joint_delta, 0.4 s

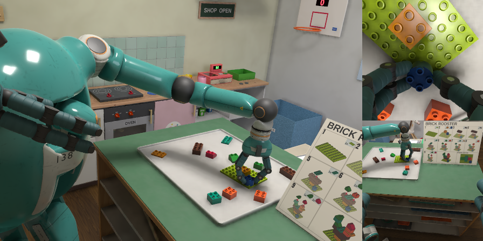R joints 31 61 50 128 -64 94 -94, 338 -285 412, 48 75 -46, 85 -53 2, 126, tips 0 -75 146, 12 74 147, -12 74 147. L joints 67 48 -39 67 -114 96 36, 572 311 33, -4 -1 -100, 98 20 -4, 22, tips 0 18 145, 12 -20 146, -12 -20 146. Torso joints 454. Base. Camera 614 -641 591, -27 89 -38, 95 31 6

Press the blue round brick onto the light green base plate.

R503503498499500499501500 L491500500500500489499485t500472486i500522491m500523491 B500500500
